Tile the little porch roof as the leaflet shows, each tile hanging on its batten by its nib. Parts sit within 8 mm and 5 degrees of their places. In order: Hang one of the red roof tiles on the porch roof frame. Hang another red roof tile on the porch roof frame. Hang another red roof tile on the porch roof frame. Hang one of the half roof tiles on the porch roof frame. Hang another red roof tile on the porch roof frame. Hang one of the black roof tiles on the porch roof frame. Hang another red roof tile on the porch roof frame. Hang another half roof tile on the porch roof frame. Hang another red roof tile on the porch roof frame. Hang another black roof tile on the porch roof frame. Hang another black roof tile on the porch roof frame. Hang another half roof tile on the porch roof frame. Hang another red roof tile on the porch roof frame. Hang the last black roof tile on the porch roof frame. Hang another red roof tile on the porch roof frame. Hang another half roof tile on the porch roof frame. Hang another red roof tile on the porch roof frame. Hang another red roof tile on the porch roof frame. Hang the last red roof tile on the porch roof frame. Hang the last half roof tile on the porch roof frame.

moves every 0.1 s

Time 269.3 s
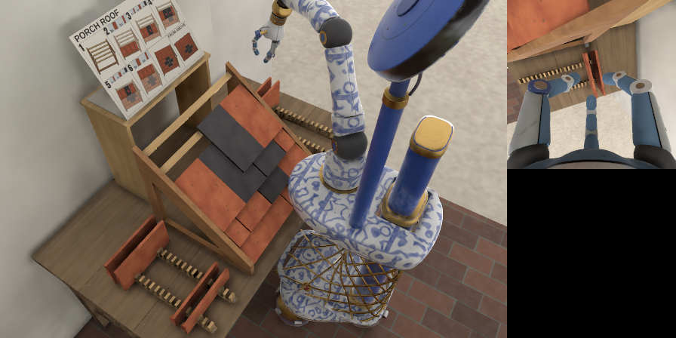C551 R504761604469595496474496596040t500472647i524514647m475514647e558692534

hold
hold
R501509505501496499500
R501520511502492497500
R502532518502488495500
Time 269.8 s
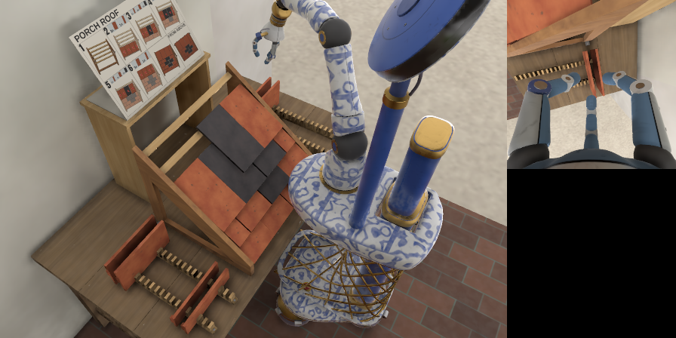C551 R505765607471596496469495595040t500472647i524514647m475514647e557694537

R502539521503485494500
R503542523504484494500
R503542523504483494500
R503542523504483493500
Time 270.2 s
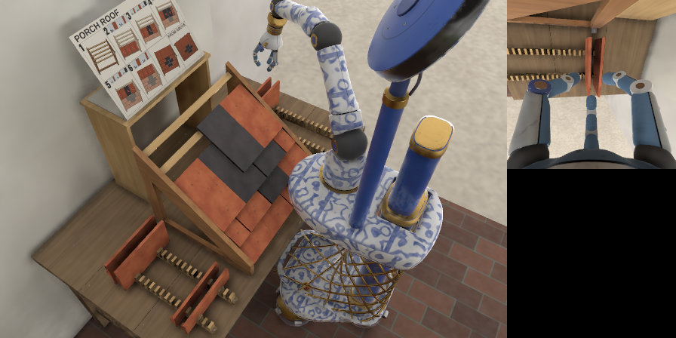C551 R506780615480598494450495586040t500472647i524514647m475514647e553705548

R502542523504484493500
R502542523505484494500
R503542523505483494500
R503543522504484494500
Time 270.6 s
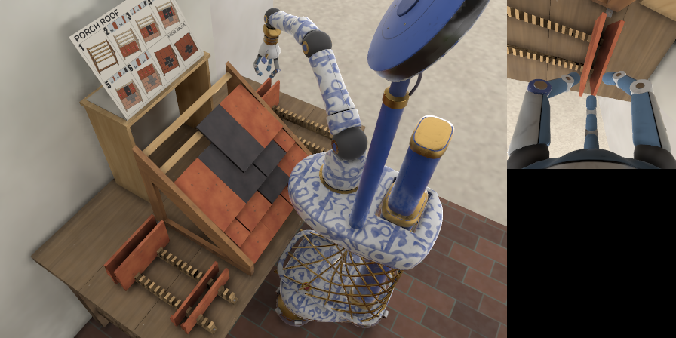C551 R507800626492600497428496569040t500472647i524514647m475514647e548720557

R502544521504485494500
R502541517504488495500
R502536511503492497500
R501527506502495498500
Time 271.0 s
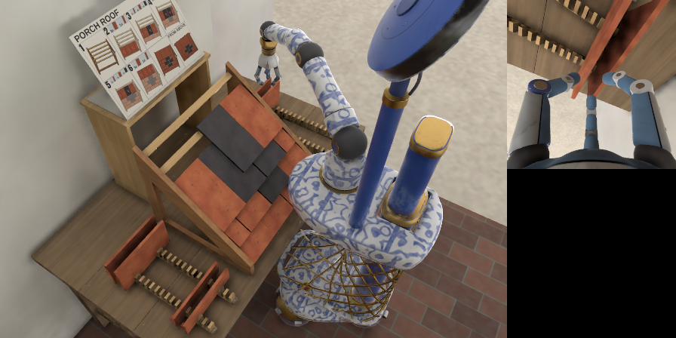C551 R508818633499600500416499555040t500472647i524514647m475514647e544734563

R500518503
R500509501
hold
hold
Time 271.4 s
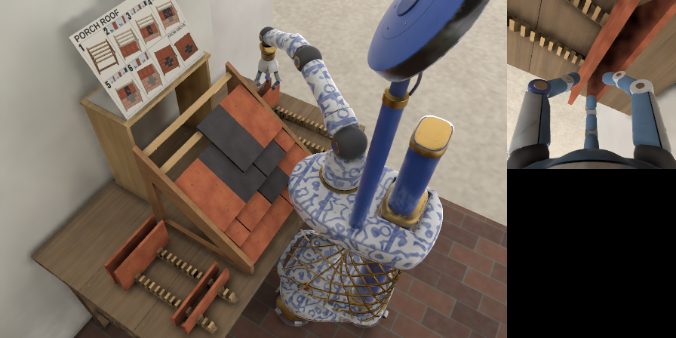C551 R508823634500600501415500553040t500472647i524514647m475514647e543737564

hold
R501513500t500506500i496498500m505497500
R502526499
R502528499t500506500i496498500m505497500
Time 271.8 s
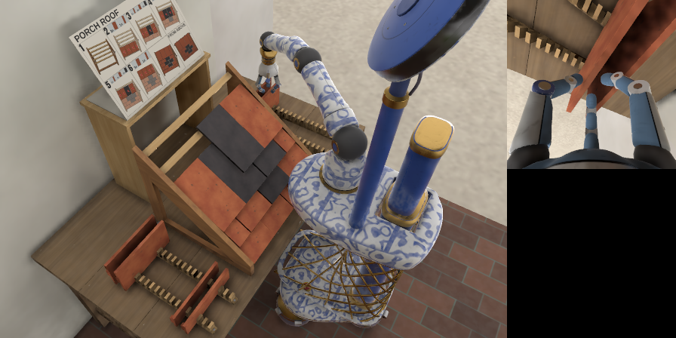C551 R509830634500600501415500553031t500477647i521512647m479512647e543740565

R501520499t500506500i496497500m505497500
R500511500t500506500i496497500m505497500
Rt500506500i496497500m505497500
R500500500i495498500m505497500
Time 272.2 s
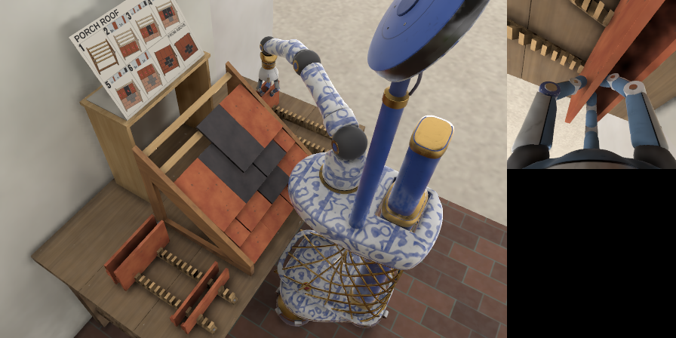C551 R509834634500600501415500553020t500484647i517509647m484509647e543743565

Rt500500499i495498500m505497500
R500500500i495497500m501500499
Ri495497500
Ri495497500
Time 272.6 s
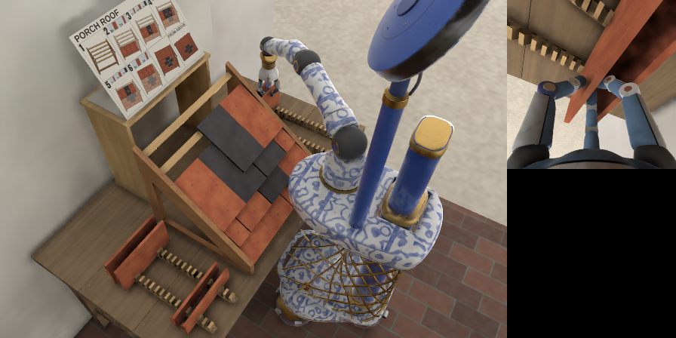C551 R509834634500600501415499553016t500482647i512507647m486508646e543743565

Ri495496499m499500500
Rt500501500i494496499
Ri494496499
Rt500506497i492495495m506497497
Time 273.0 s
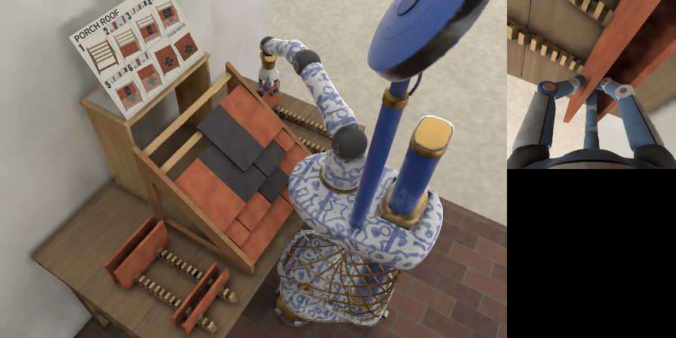C551 R509834634500600501415499553013t500481647i507506648m486508646e543742565

Rt500518491i479487484m520488488
Rt500528483i470481470m531482475
Rt500530480i469479467m529482473
Ri470479468m529483473
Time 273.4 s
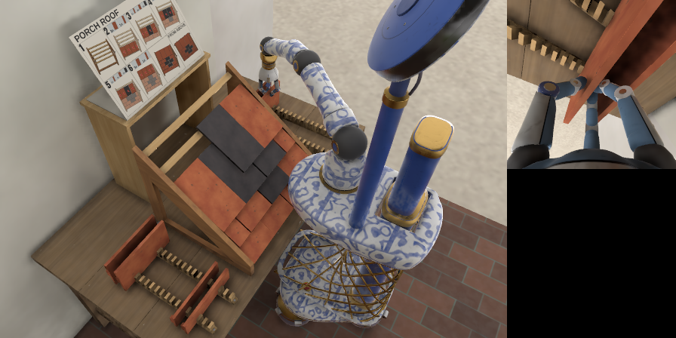C551 R509834634500600501415500553004t500484646i503505645m493505643e543743565

Ri470479469m528483474
Rt500529481
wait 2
R500497499
hold
Ri470479468
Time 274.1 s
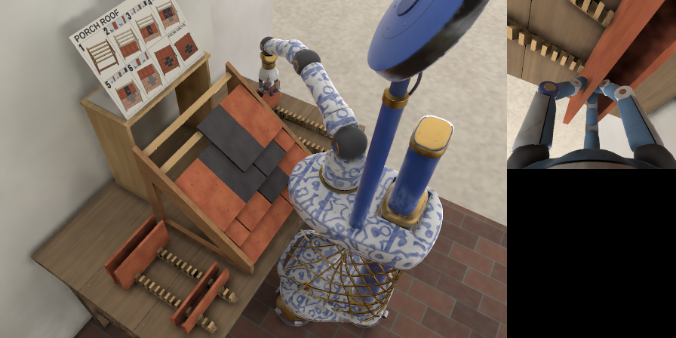C551 R509834634500600501415500553004t500485645i503505645m493505643e543742565

hold
hold
R499490499506500496500
R498483498513500491500
R498481497516500489500
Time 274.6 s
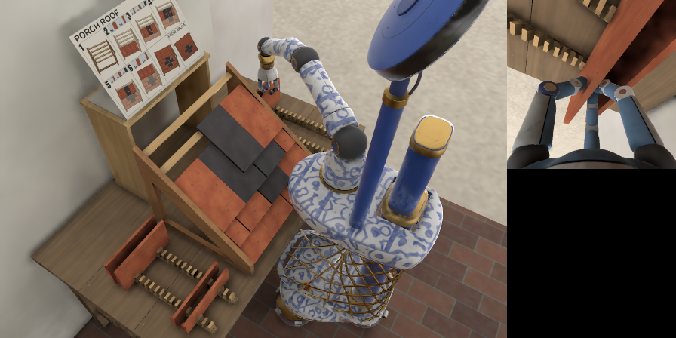C551 R508831634506599510415500553004t500485645i503505645m493505643e540736562

R499484497516500490500
R500484498516500490500
R500480498516500490500
R498470497513500491500
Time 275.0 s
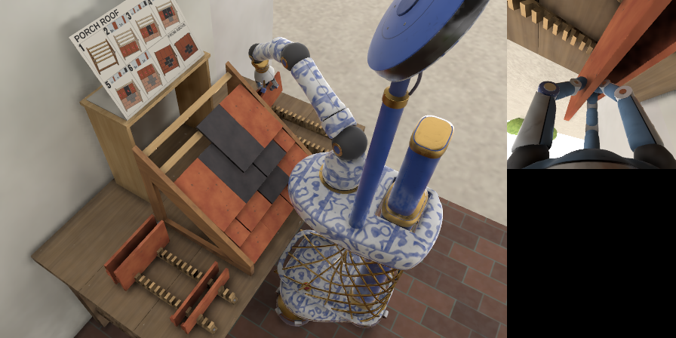C551 R509826633518594529415499553004t500485645i503505645m493505643e530726552

R499462497509500493500
R500453497508500495500
R500448495507500496500
R500444492505499497500
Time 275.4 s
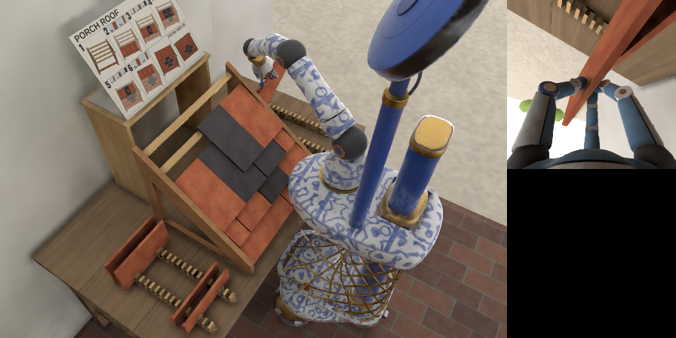C551 R508807632526586544415499552004t500485645i503505645m493505643e527715542

R502444490502497497500
R502445488501497499500
R502445486500497499500
R502446486500496499500
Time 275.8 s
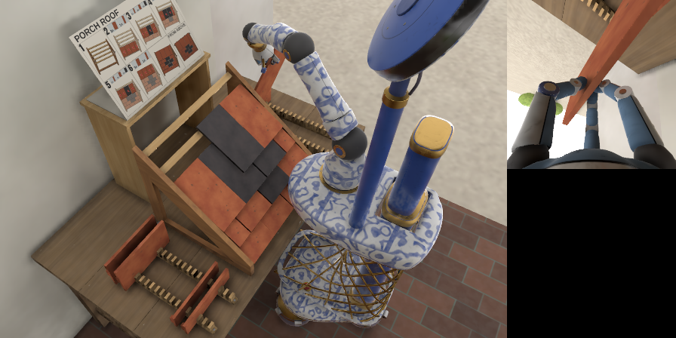C551 R509787628525585547413499549004t500485645i503505645m493505643e532703533

R502446485500496500500
R502448482499495500500
R502450477499493500500
R502454470500491499500
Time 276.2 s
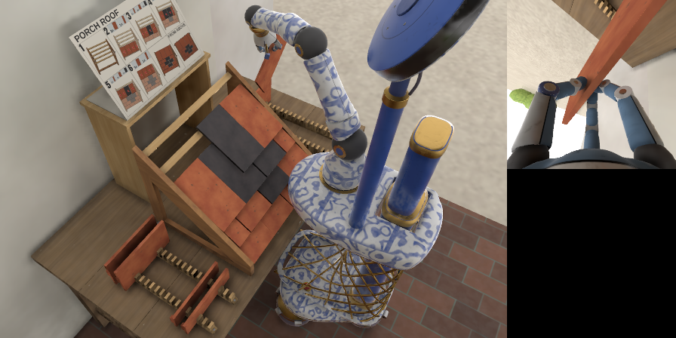C551 R510763620521585549409499541004t500485645i503505645m493505643e540692523

R502459463500489499500
R502464458500487500500
R501468455500485500500
R499473452499484500500
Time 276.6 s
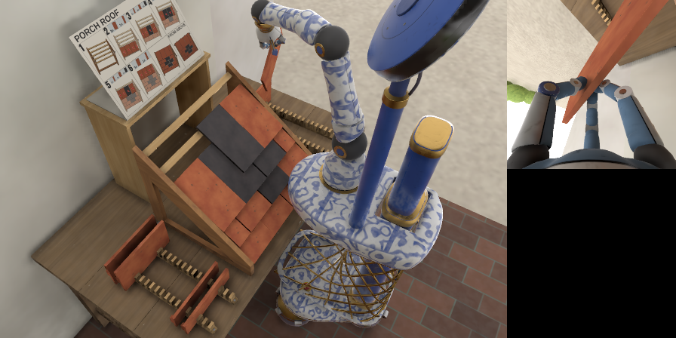C551 R511749606513584552404499526004t500485645i503505645m493505643e553682508

R496478450499483499500
R494487450499483499500
R492494451499482500500
R490499455499482500500
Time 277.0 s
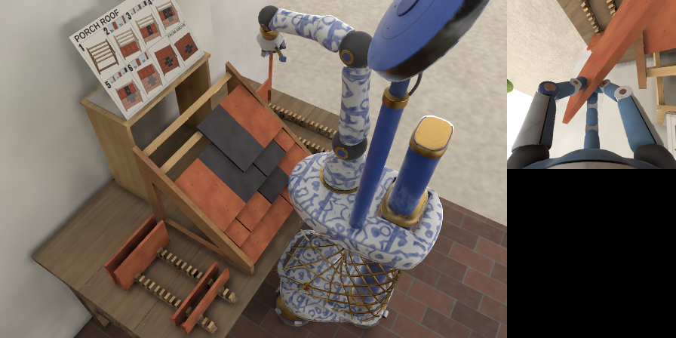C551 R509742585501584554400500502004t500485645i503505645m493505643e568678494

R489501459500484500500
R490502468500487499500
R493501477499490500500
R496500488499495500500
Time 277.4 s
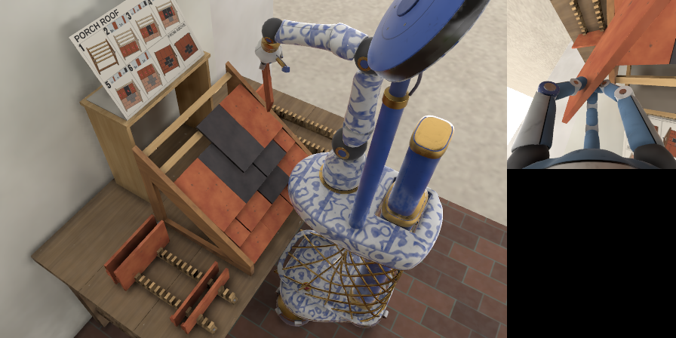C551 R505743570490584553402500480004t500485645i503505645m493505643e576678488

hold
hold
hold
hold
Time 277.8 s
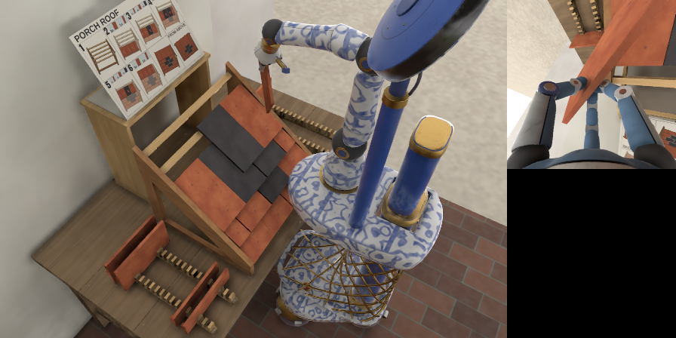C551 R504744568488584552402500478004t500485645i503505645m493505643e576678488

hold
hold
R501499499
hold
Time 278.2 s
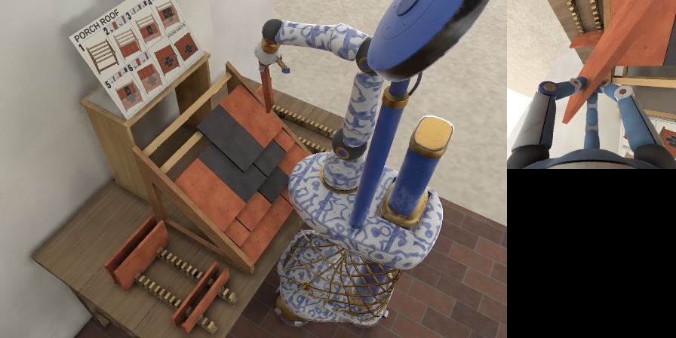C551 R504744568488585552402500478004t500485645i503505645m493505643e576678488

hold
R500498500
hold
B498502500
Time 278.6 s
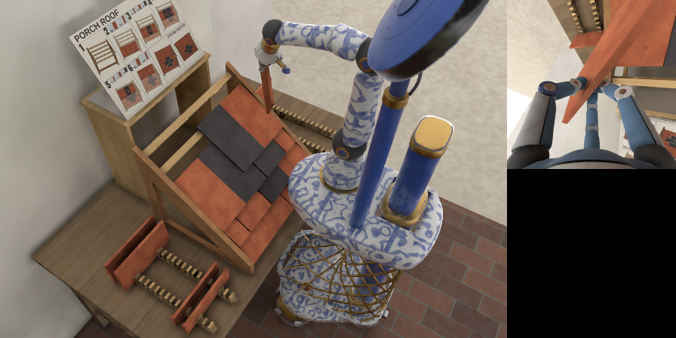C551 R504744568488585552402500478004t500485645i503505645m493505643e576678488

B493507500
B487514500
B480520500
B475525500
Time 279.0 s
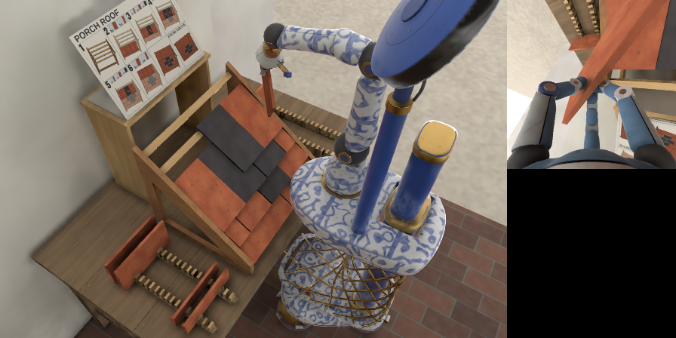C551 R505744563488585552402500478004t500485645i503505645m493505643e578678481

B473527500
B473527500
B475525500
B480521500
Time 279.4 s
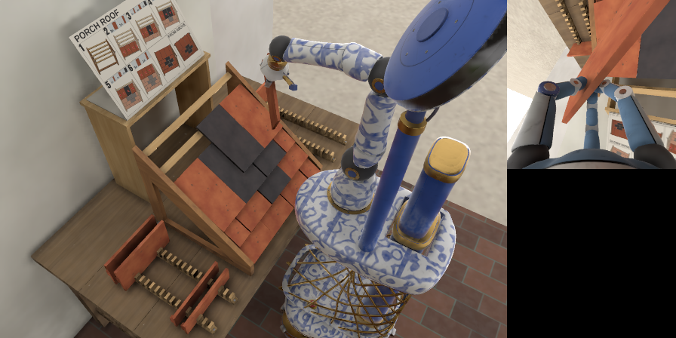C551 R510744546488585552402500478004t500485645i503505645m493505643e581678465

B486515500
B493507500
hold
hold
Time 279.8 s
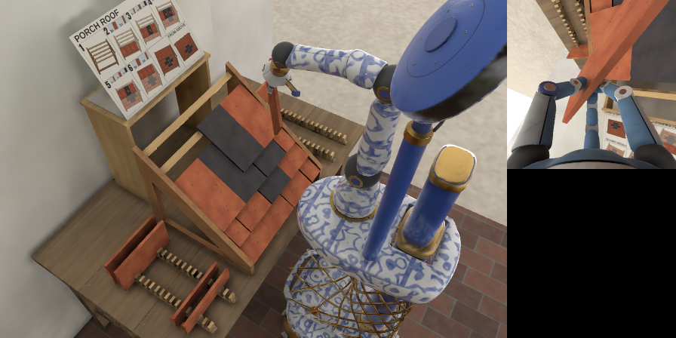C551 R511744540488584552402500478004t500485645i503505645m493505643e583678460

hold
hold
hold
hold
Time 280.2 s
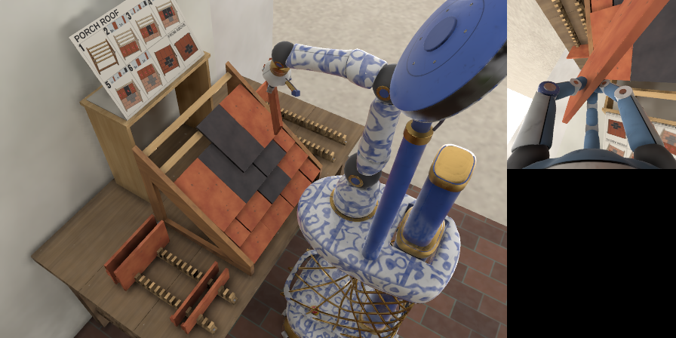C551 R511744540488585552402500478004t500485645i503505645m493505643e583678460

R494499493500496500500
R486500485500492500500
R478501478500487500500
R473502474500484500500
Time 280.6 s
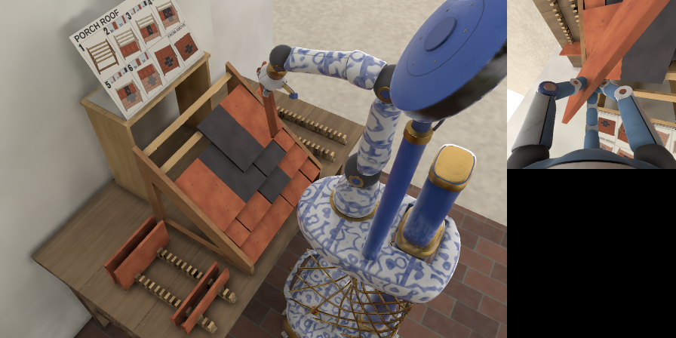C551 R507745537484585551404500470004t500485645i503505645m493505643e583678460

R470503471500482500500
R470503471500482500500
R471503471500482500500
R470503471500482500500
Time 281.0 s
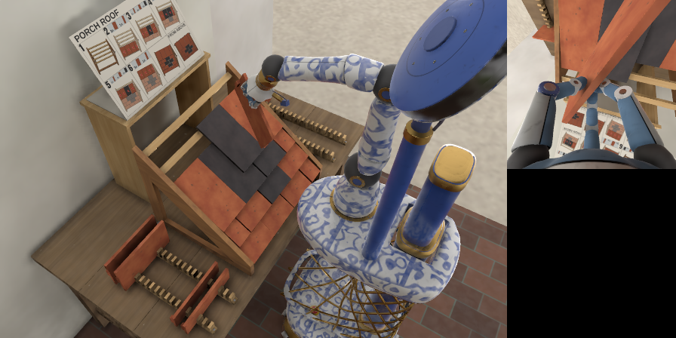C551 R492747523471585545417500444004t500485645i503505645m493505643e582678460

R470503471500482500500
R470503472500483500500
R470504472500483501500
R471506473499483501500
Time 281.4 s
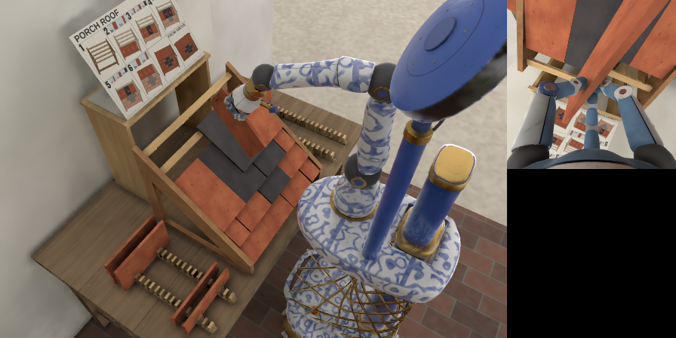C551 R479750511461585536434501425004t500485645i503505645m493505643e578678462

R475513479499486500500
R481519487500490500500
R488519494500494500500
R494514498
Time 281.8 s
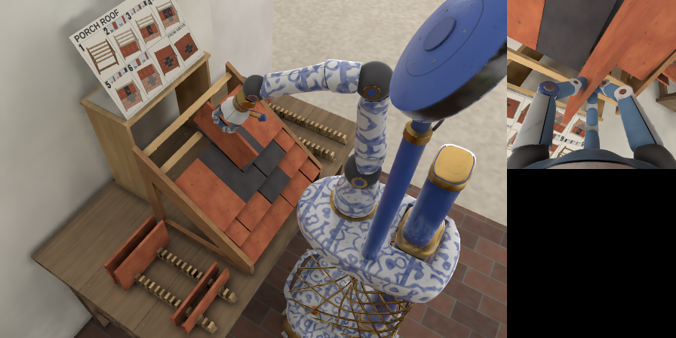C551 R470757504456585529446501416004t500485645i503505645m493505643e572678464

R499507500
hold
hold
hold
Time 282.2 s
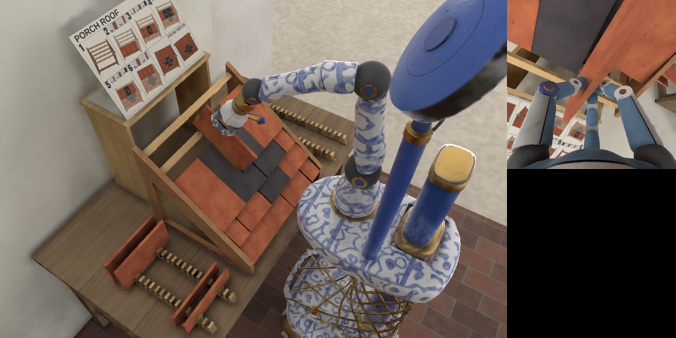C551 R470759504455585529447500415004t500485645i503505645m493505643e570678464

R500498500
hold
R498502500501499500500
R494510502502497500500
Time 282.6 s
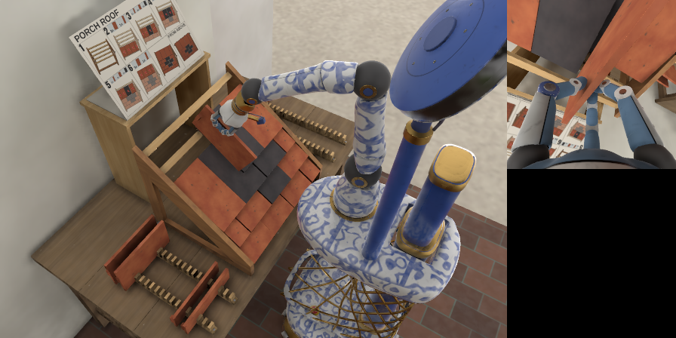C551 R469760504455585529447501415004t500485645i503505645m493505643e570678464

R492515503501497499500
R493513503
R494507498503502498500
R493502489508506495500
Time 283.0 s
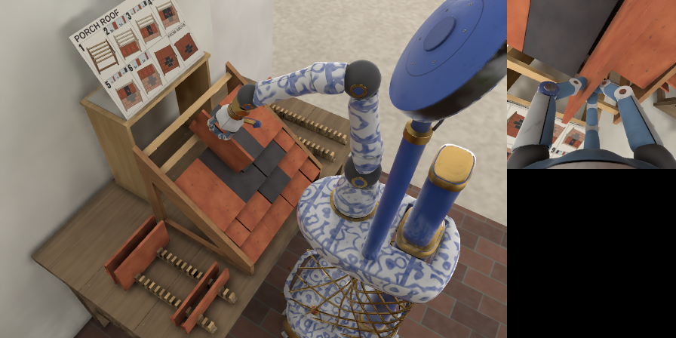C551 R466766505456585529449502414004t500485645i503505645m493505643e564679466

R489500483512508493500
R486501483514509492500
R486502484514510492500
R486504485514510492500
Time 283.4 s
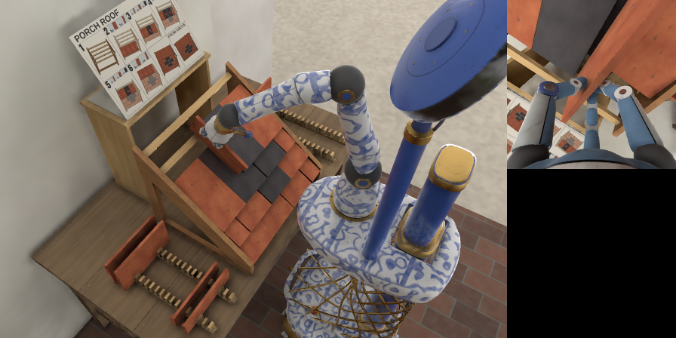C551 R461767498471582549439524424004t500485645i503505645m493505643e553682464

R484506485514510492500
R482509484514510491500
R480512484514510491500
R479515486514510492500
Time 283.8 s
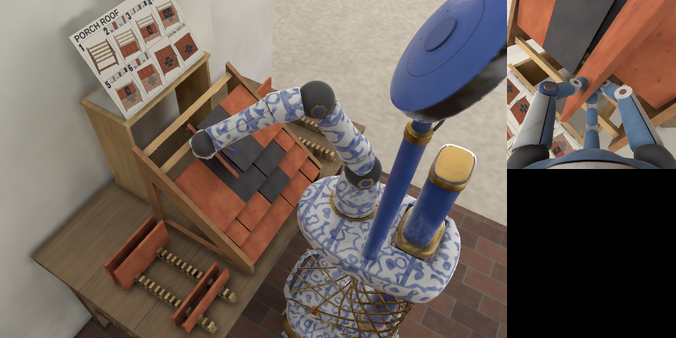C551 R454770492489573568434546441004t500485645i502506645m493505643e534691458

R479518488514509492500
R478521490514509491500t500528482
R478523493514509491500
R478525496513509492500
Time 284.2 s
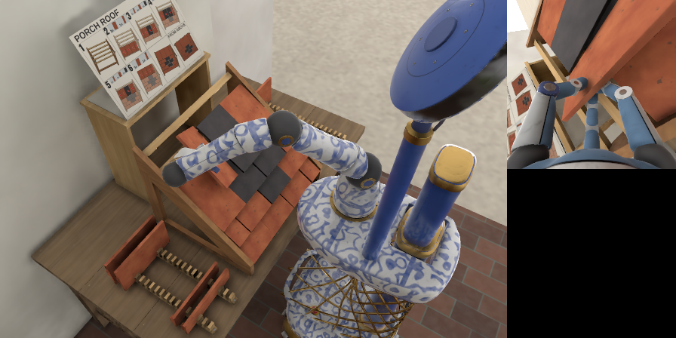C551 R446778488509558581434564462004t500486645i502507645m493506643e514710450

R480527499513509492500
R482529501513509492500t500527483
R490525500511507494500i470477467
R500516499t500526484i469476466
